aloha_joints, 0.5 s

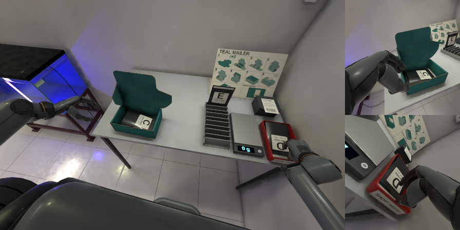R joints -19 49 -9 106 2 -37 30, 492 -471 843, 18 -34 -92, 98 4 18, 31, tips 17 24 123, 26 71 125, 6 71 125, -15 71 121. L joints -50 60 38 124 104 -42 -4, 395 442 1003, 18 -49 -85, -98 -5 -18, 40, tips 17 -19 123, 26 -75 125, 6 -75 124, -15 -75 121. Torso joints 716. Base. Camera 123 17 1463, 59 14 -79, 23 -97 0
[-0.866, 1.049, 0.663, 2.161, 1.818, -0.734, -0.071, 0.42, 0.017, -0.019, 0.123, 0.026, -0.075, 0.125, 0.006, -0.075, 0.124, -0.015, -0.075, 0.121, -0.328, 0.858, -0.161, 1.853, 0.040, -0.652, 0.524, 0.32, 0.017, 0.024, 0.123, 0.026, 0.071, 0.125, 0.006, 0.071, 0.125, -0.015, 0.071, 0.121, 0.716, 0.000, 0.000, 0.000]

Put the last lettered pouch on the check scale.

[-0.867, 1.049, 0.663, 2.162, 1.818, -0.734, -0.071, 0.42, 0.017, -0.018, 0.123, 0.026, -0.074, 0.125, 0.006, -0.075, 0.124, -0.015, -0.075, 0.121, -0.300, 1.137, -0.092, 2.058, 0.406, -0.942, 0.482, 0.35, 0.017, 0.022, 0.123, 0.026, 0.071, 0.125, 0.006, 0.071, 0.125, -0.015, 0.072, 0.121, 0.716, 0.000, 0.000, 0.000]
